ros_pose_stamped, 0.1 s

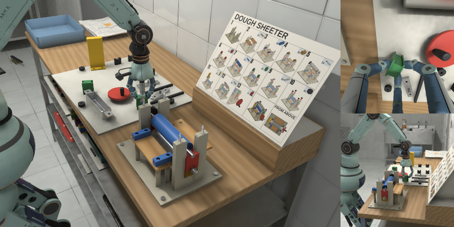R 469 -90 59, 0 0 -100, 42 91 0, 31, tips 0 -25 147, 18 12 145, -20 13 146. Base. Camera 13 -978 660, 46 69 -56, 84 -54 2
pose: {position: {x: 0.4692, y: -0.0900, z: 0.0593}, orientation: {x: 0.217, y: 0.976, z: -0.002, w: 0.002}}
gripper: {position: 0.0311}
thumb: {thumb_x: 0.0000, thumb_y: -0.0252, thumb_z: 0.1467}
index: {index_x: 0.0184, index_y: 0.0116, index_z: 0.1451}
middle: {middle_x: -0.0199, middle_y: 0.0131, middle_z: 0.1460}
base: {forward: 0.0000, left: 0.0000, turn_left: 0.000}

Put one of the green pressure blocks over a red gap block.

pose: {position: {x: 0.4665, y: -0.0987, z: 0.0913}, orientation: {x: 0.209, y: 0.978, z: -0.002, w: 0.002}}
gripper: {position: 0.0164}
thumb: {thumb_x: 0.0000, thumb_y: -0.0161, thumb_z: 0.1436}
index: {index_x: 0.0162, index_y: 0.0070, index_z: 0.1434}
middle: {middle_x: -0.0149, middle_y: 0.0041, middle_z: 0.1430}
